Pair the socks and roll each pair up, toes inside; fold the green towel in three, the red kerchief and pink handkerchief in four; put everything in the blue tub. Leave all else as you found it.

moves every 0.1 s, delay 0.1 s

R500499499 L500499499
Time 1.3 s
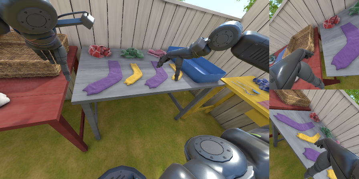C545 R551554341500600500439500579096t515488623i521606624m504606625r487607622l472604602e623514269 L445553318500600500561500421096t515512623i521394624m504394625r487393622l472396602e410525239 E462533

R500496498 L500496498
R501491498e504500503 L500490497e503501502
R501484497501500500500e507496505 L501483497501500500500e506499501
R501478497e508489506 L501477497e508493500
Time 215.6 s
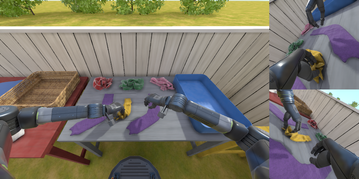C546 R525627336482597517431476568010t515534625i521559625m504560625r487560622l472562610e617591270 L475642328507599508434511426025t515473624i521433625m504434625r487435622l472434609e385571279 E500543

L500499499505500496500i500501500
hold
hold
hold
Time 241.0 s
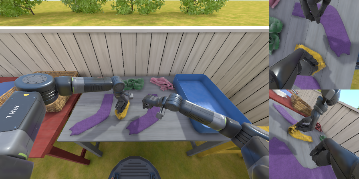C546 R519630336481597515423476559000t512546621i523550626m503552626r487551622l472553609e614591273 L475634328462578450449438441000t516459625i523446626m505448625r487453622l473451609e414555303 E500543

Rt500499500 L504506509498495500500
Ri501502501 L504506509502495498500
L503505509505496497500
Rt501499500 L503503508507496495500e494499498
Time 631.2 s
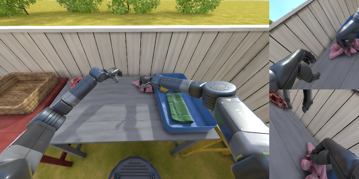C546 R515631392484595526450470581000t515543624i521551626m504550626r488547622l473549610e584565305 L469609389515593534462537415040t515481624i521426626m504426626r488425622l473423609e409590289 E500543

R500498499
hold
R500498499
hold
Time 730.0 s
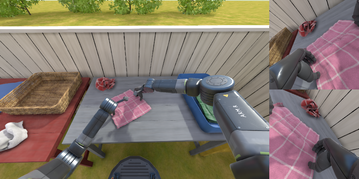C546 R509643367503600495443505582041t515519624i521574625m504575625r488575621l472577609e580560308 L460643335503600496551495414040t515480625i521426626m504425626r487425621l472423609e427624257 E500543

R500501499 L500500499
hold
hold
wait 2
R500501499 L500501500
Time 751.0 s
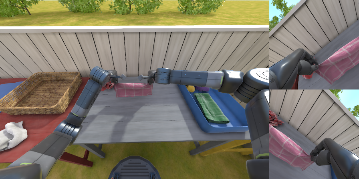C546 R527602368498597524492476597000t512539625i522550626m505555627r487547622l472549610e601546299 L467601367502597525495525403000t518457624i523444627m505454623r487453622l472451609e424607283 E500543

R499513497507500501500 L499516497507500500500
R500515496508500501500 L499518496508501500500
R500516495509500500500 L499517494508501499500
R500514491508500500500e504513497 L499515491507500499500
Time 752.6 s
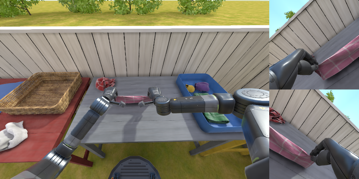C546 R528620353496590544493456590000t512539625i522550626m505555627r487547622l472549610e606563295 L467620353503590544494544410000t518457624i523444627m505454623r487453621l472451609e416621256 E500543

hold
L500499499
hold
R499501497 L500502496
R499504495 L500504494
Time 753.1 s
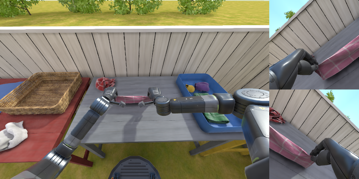C546 R528620353496590544493456590000t512539625i522550626m505555627r487547622l472549610e606563295 L467620352503590543494544410000t518457624i523444627m505454623r487453621l472451609e416621256 E500543

R500507491 L500507491
R500509488 L500510488
R500511487499500500500e500505499 L500511487
R500511487e499504500 L500511487499499500500
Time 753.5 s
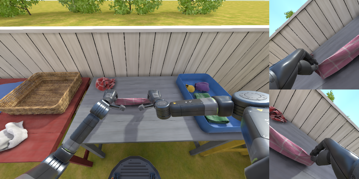C546 R528624350496590543492456590000t512539625i522550626m505555627r487547622l472549610e606566294 L467624349503590543494544410000t518457624i523444627m505454623r487453621l472451609e415622253 E500543

R500511487 L499511487
R500511487 L500511487
R500511487499500499500 L500510487
R500510488 L500510487
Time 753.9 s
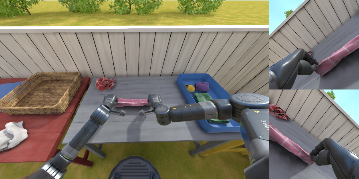C546 R528629344496590543492457590000t512539625i522550626m505555627r487547622l472549610e606568293 L467629343502590543495543410000t518457624i523444627m505454623r487453621l472451609e415624247 E500543

R500510487499500500500 L499511487499500500500
R500510487499500500500 L499511487498500500500
R500510488499500500500 L500510488
R500511488498500500500 L500510487498500500500
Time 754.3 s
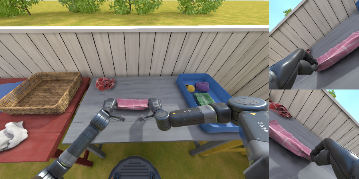C546 R528633339497591541492459591000t512539625i522550626m505555627r487547622l472549610e606572292 L467634338502591541495541409000t518457624i523444627m505454623r487453621l472451609e414625241 E500543

R500510487e499504499 L500510487
R500510486499500500500 L500510487498500500500
R500509486499500500500 L500509487
R500509486498500500500 L500508487499500500500
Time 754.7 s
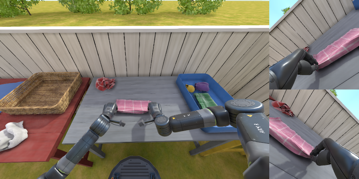C546 R528638334497592540492460591000t512539625i522550626m505555627r487547622l472549610e606574292 L467638333502592539495539408000t518457624i523444627m505454623r487453621l472451609e413625235 E500543

R500507489 L500507488499500500500
R500504492499500500500 L500505492
L500502496499500500500
hold
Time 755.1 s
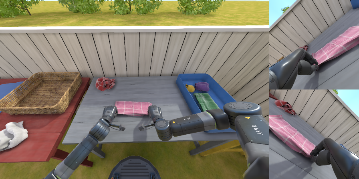C546 R528641330497593538492462592000t512539625i522550626m505555627r487547622l472549610e606577291 L467641329502592538495538408000t518457624i523444627m505454623r487453621l472451609e413625231 E500543

L500500500
Le497499502
hold
hold
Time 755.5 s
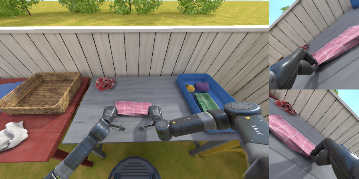C546 R528641330497593538492462592000t512539625i522550626m505555627r487547622l472549610e606577291 L467641328502593538495538408000t518457624i523444627m505454623r487453621l472451609e413625231 E500543

hold
hold
R500500500 L499500501
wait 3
R500499499t507533484i497482492m500489494r500502500l500502500 L500499499t501470484i497521491m500502498r500498501l499498500
R500498498t504513494i499501499m499501497r499511501l498510501 L500498497t499491495i498505497m499490501r500492500l498491501
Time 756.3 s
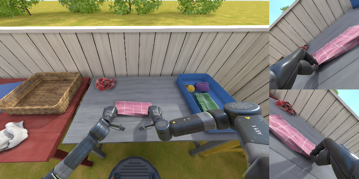C546 R528641330497593538492462592000t512539625i522550626m505555627r487547622l472549610e606577291 L467641329502593538495538408000t518457624i523444627m505454623r487453621l472451609e412625231 E500543

R500498496t503487500i500517501m500514499r499522502l499522501 L500498496t498516500i499487499m499475503r499476501l498479501
R501498496t503478500i500523500m500519499r500521500l500523500 L499498496t498525501i501482499m500472503r499475500l500478500
R500498496t503474500i499523498m501517499 L499497496t498530501i500481498m500476501r500481500
R500497496t501486500r501508498l502507499 L500497496t499516500i500489499m500490499r501491499l501491499
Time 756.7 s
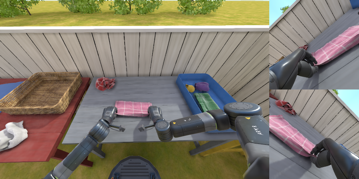C546 R528640328497593538492462592018t515531624i522562627m504566626r486566623l471568611e606577290 L467641327502593538495538408018t516467624i521434626m504433626r487433623l470433610e412625230 E500543

R500497496t500496500i500505500m500504500r501507499l501505499 L500498497t500505500i500497500m500498500l501494499
R501498497r500505500 L500498497m500501500
R500498497 L500497496t500499500i500501500
R500498496t500501500e499497502 L500497496
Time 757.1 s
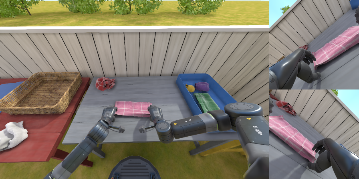C546 R528640327497593538492462592044t515517625i521576626m504576625r488575621l472577609e607577290 L467640326502593538495538408044t515482625i521424626m504424625r488424622l472423609e411625229 E500543

R500497496 L500498496
R500497496 L499498496
R500498496 L499498496
R500498496 L500497497
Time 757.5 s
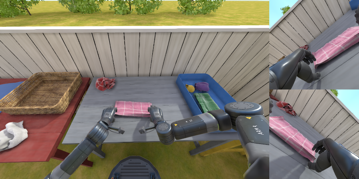C546 R529639325497593538492462592043t515518625i521575626m504576625r487576622l472578609e607577290 L467639324502593538495538408042t515482624i521425625m504424625r488424622l472422609e411624228 E500543

R500498496 L500498497
R500498497 L500498497
hold
L500499499
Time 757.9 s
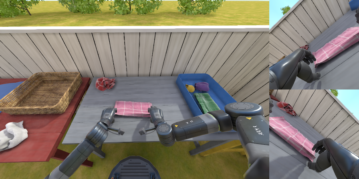C546 R529638324497593538492462592043t515518625i521575626m504576625r487576622l472578609e607577290 L467638323502593538495538408042t515482624i521425625m504424625r488424622l472422609e411624227 E500543

hold
hold
R501496500499497499500 L500496504499504501500
R500492500498493499500 L500492508498507501500
R499489501497488499500 L499488513497511501500
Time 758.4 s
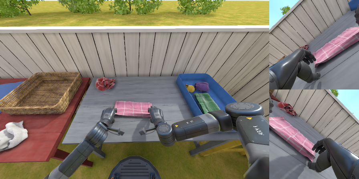C546 R529638324496593537491463592043t515518625i521575626m504576625r487576622l472578609e607576290 L467638323503593537493537407042t515482624i521425625m504424625r488424622l472422609e410624228 E500543

R498486502496485498500 L500486515496515502500
R498485502495484498500 L500485517495517502500
R497486502495483498500e513472495 L501486517495517501500
R497488502496483498500e510473496 L501488516496517501500
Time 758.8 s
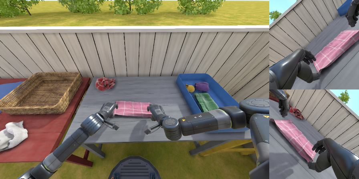C546 R528633324492595531472468590043t515518625i521575626m504576625r487576622l472578609e613567288 L467633329507595531474532409042t515482624i521425625m504424625r488424622l472422609e401618241 E500543

R496488503496483499500e507473497 L502489516496517502500
R495490503495484499500e505476498 L502491515495516502500
R494493502495484498500 L503492515495516501500
R494495502496484498500 L503495514496517501500
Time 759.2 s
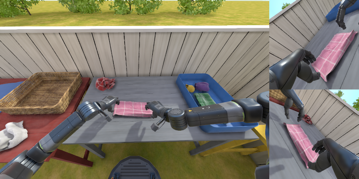C546 R526628324488597522450475583043t515518625i521575626m504576625r487576622l472578609e617556286 L468628335511597523452525416042t515482624i521425625m504424625r488424622l472422609e394609253 E500543

R493497502496483498500 L505497514496517502500
R492498503497484497500 L506498514497516503500
R490499504498484497500 L509499515498516503500
R488500504498483497500 L512500516498517503500
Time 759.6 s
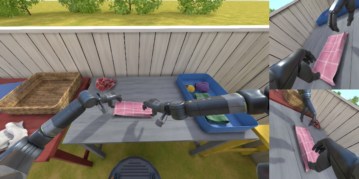C546 R523627325488598514430481569043t515518625i521575626m504576625r487576622l472578609e615548288 L470627341512598514432519429042t515482624i521425625m504424625r488424622l472422609e393602264 E500543

R487500504498483496500 L515500516498517503500
R485500504498483496500 L517500515498517504500
R484501504498484496500 L519501514498517504500
R483501504498483497500 L520501513498517503500
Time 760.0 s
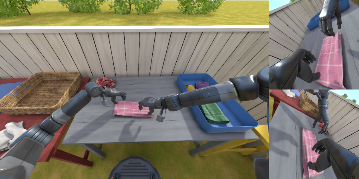C546 R518628327490599508415487551043t515518625i521575626m504576625r487576622l472578609e605537295 L475628348510599508416513447042t515482624i521425625m504424625r488424622l472422609e400599275 E500543

R484501504498484497500 L520501511498516503500
R487501503498488497500 L516500507499512503500
R490500501499491498500 L512500503499508502500
R492499500499493499500 L509500501499507502500
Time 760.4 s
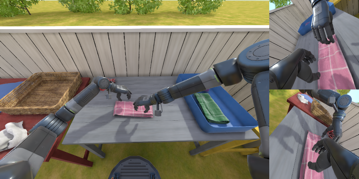C546 R511629328493600503405493531043t515518625i521575626m504576625r487576622l472578609e587526301 L483629352506600503406507467042t515482624i521425625m504424625r488424622l472422609e410596285 E500543

R492499500500493499500e488499504 L509500501500507501500
R492501501499493498500e493504504 L510501501500508501500
R488505501499490497500 L515503501499510502500
R484508502499488496500 L521505501499513503500
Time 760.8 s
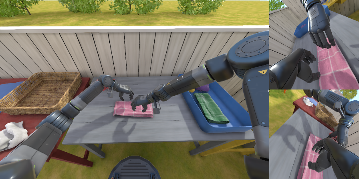C546 R508629329495600502402495521043t515518625i521575626m504576625r487576622l472578609e581525303 L487630353505600502403505477042t515482624i521425625m504424625r488424622l472422609e415595289 E500543

R482511501499488497500 L523509500500513504500
R483512500500490498500 L521510499500511503500
R486510500501493498500 L517509498500509502500
R490507499500495498500 L512505498500506501500
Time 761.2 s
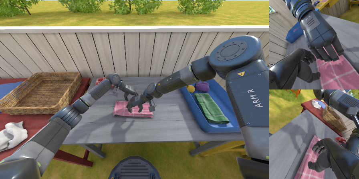C546 R501634329500600500400500505043t515518625i521575626m504576625r487576622l472578609e572528307 L496634354500600500400500495042t515482624i521425625m504424625r488424622l472422609e425593294 E500543

L506502498500503501500
R499501499
L500499499
hold
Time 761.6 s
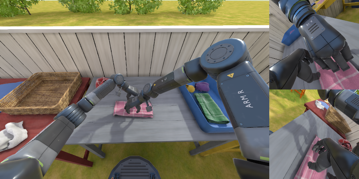C546 R499636329501600500400501500043t515518625i521575626m504576625r487576622l472578609e567530308 L499635353499600500400499501042t515482624i521425625m504424625r488424622l472422609e429593296 E500543

hold
hold
R500498499
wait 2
R501500499
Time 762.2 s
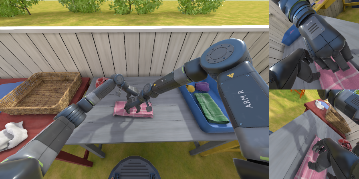C546 R498636330501600500400501500043t515518625i521575626m504576625r487576622l472578609e567530308 L499635353499600500400499500042t515482624i521425625m504424625r488424622l472422609e429593296 E500543

R501503498
R501507498
R501509498
R501510498
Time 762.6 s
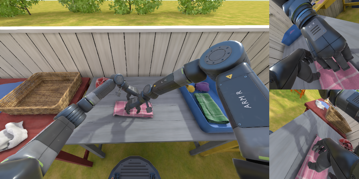C546 R499638329501600500400501500043t515518625i521575626m504576625r487576622l472578609e568531308 L499635353499600500400499500042t515482624i521425625m504424625r488424622l472422609e429593296 E500543

R500509499
R500508499
R500506499
R500504499
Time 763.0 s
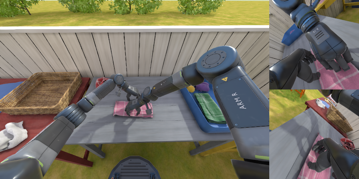C546 R499642329501600500400501500043t515518625i521575626m504576625r487576622l472578609e567535309 L499635353499600500400499500042t515482624i521425625m504424625r488424622l472422609e429593296 E500543

R500501499
hold
R500499499
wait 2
R500500499
R500501499
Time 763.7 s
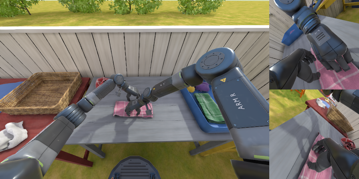C546 R499643329501600500400501500043t515518625i521575626m504576625r487576622l472578609e567536309 L499635353499600500400499500042t515482624i521425625m504424625r488424622l472422609e429593296 E500543

R500502499
R500502499
R500502499
R501503499
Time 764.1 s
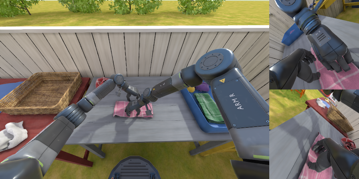C546 R499644329501600500400501500042t515518625i521575626m504575625r487576622l472578609e567537309 L499635353499600500400499500042t515482624i521425625m504424625r488424622l472422609e429593296 E500543

Ri499501500
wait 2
Rt500502500i500499500m500499500r500498500l500499500
Rt500506500i500495500m500495500r500495500l500495500
R501503500r500495500
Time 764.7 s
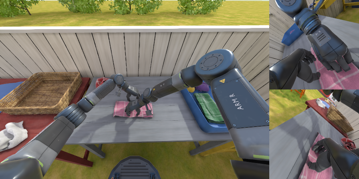C546 R499644329501600500400501500041t515519625i521575625m504575625r487575622l472577609e568537310 L499635354499600500400499500042t515482624i521425625m504424625r488424622l472422609e429593296 E500543

Rt500505500i500495500m500495500r500494500l500495500
Rt500505500i500495500m500495500r500494500l500495500
R502502498t500505500i500495500m500495500r500494500l500495500
Rt500506500i500495500m500495500r500494500l500495500
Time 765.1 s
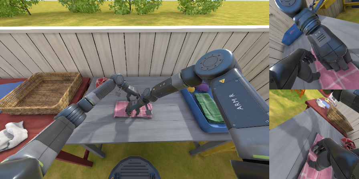C546 R499644329501600500400501500030t515524625i521569626m504568625r487567622l472571609e567537310 L499635354499600500400499500042t515482624i521425625m504424625r488424622l472422609e429593296 E500543

Rt500506500i500494500m500495500r500494500l500495500
R501502499t500506500i500495500m500495500r500494500l500495500
Rt500506499i500494500m500495500r500494500l500495500
Rt500507499i500494500m500495500r500494500l500495500 L500499499
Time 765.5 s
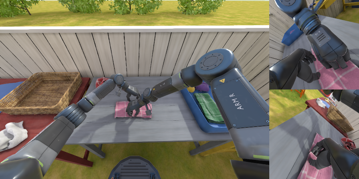C546 R499644329501600500400501500019t515529625i521563626m504562625r487560622l472564609e567537310 L499635354499600500400499500042t515482624i521425625m504424625r488424622l472422609e429593296 E500543

Ri500494500m500495500r500494500l501495500
Rt500504500i500494500m500495500r500494500l501495500
Rt500504500i500494500m500495500r500494500l500495500
Rt500504500i500494500m500495500r500494499l500495500
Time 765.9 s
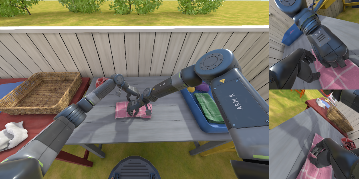C546 R499644329501600500400501500006t515535624i521557626m504556625r487553622l473558609e567537309 L499635353499600500400499500042t515482624i521425625m504424625r488424622l472422609e429593296 E500543

Rt500504500i500494499m500495500r500495499l500495500
Rt500505500i500493499m500495500l500495500
Rt500506500i500493498m500495500l500495500
Rt500505499i500496499m500499500l500496500
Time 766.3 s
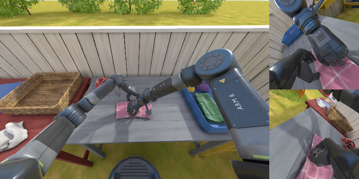C546 R499644329501600500400501500000t515537625i521553626m504551626r487548622l472552609e567537310 L499635353499600500400499500042t515482624i521425625m504424625r488424622l472422609e429593296 E500543

Rt501520493i499488496m501494497
Rt503532485i498481492m501490495
R501502498t504538480i497477489m501488494
hold
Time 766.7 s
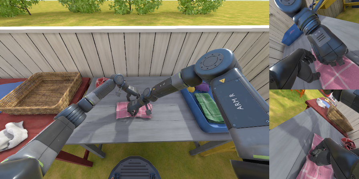C546 R499644329501600500400501500000t515538625i520552626m504551626r487547621l472549609e567537309 L499635353499600500400499500042t515482624i521425625m504424625r488424622l472422609e429593296 E500543

Rt505538480
hold
R501500498
R501498498
R501494499
R501491499
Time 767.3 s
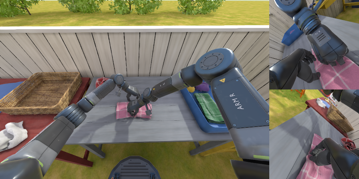C546 R499644329501600500400501500000t516538625i522552626m505551626r487547621l472549609e567536309 L499635353499600500400499501042t515482624i521425625m504424625r488424622l472422609e429593296 E500543

R500489499
R500489499
R500489499
R500490499
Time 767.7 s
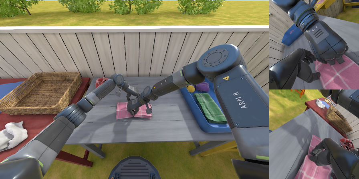C546 R499640329501600500400501500000t516538625i522552626m505551626r487547621l472549609e567533309 L499635353499600500400499500042t515482624i521425625m504424625r488424622l472422609e429593296 E500543

R500494499
hold
hold
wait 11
L500501499
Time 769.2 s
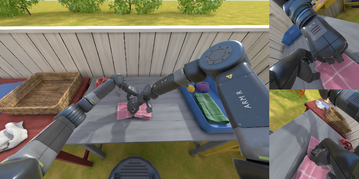C546 R499638329501600500400501500000t516539625i522552626m505552627r487547621l472549609e568531308 L499635353499600500400499500042t515482624i521425625m504424625r488424622l472422609e429593296 E500543

L500503498
L500506498
L500507498
L500508498
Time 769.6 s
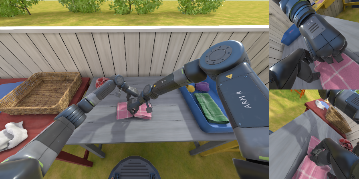C546 R499638329501600500400501500000t516539625i522552626m505552627r487547621l472549609e568531308 L499637353499600500400499500042t515482624i521425625m504424625r488424622l472422609e429593295 E500543

L500508498
L499508498
L499507498
L500506498
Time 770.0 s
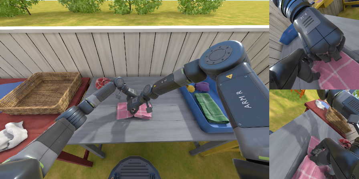C546 R499638329501600500400501500000t516539625i522552626m505552627r487547621l472549609e568531308 L498641353499600500400499500042t515482624i521425625m504424625r488424622l472422609e429595294 E500543

L500504499
L500502499
hold
hold
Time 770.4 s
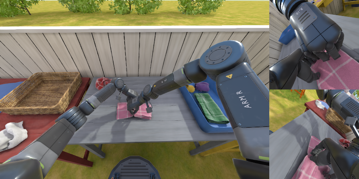C546 R499638329501600500400501500000t516539625i522552626m505552627r487547621l472549609e568531308 L498643352499600500400499501042t515482624i521425625m504424625r488424622l472422609e429596294 E500543

hold
L500499499
L500500499
L500501499
L500502499
L501502499
L500502499
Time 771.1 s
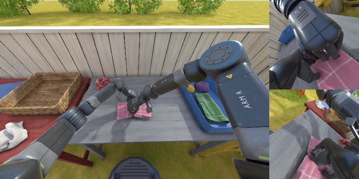C546 R499638329501600500400501500000t516539625i522552626m505552627r487547621l472549609e568531308 L498644352499600500400499500042t515482624i521425625m504424625r488424622l472422609e429596294 E500543

L500502499
L500502499500500500500
hold
Lm500499501
hold
Lt500495500i500504500m500504501r500505500l500506500
L499503499
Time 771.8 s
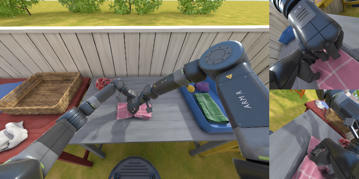C546 R499638329501600500400501500000t516539625i522552626m505552627r487547621l472549609e568531308 L498644353500600500400500500041t515482624i521426625m504426625r488424622l472422609e430596294 E500543

L499503499t500495500i500504500m500505500r500505500l500506500
Lt500496500i500504500m500505500r500505500l501506500
Lt500496500i500504500m500505500r500505500l501505500
L499502499t500496500i500504500m500504500r500505500l500505500
